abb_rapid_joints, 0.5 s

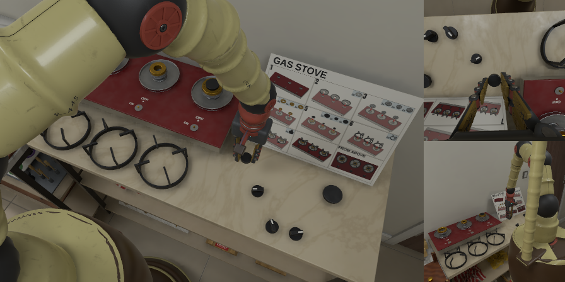R joints 26 29 39 84 0 28 -25, 540 -250 970, 0 0 -100, 1 100 0, 32. Torso joints 421. Base. Camera 111 -328 1790, 46 20 -87, 38 -92 -1
MoveAbsJ [26.1,28.6,39.2,83.8,-0.4,28.2,-25.2], vmax, fine, tool0;
g_MoveTo 32.0;
Set_torso [420.9];
Set_base [0.0,0.0,0.0];

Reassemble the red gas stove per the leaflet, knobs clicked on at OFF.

MoveAbsJ [14.0,28.5,37.6,82.6,0.6,31.1,-14.0], vmax, fine, tool0;
g_MoveTo 22.1;
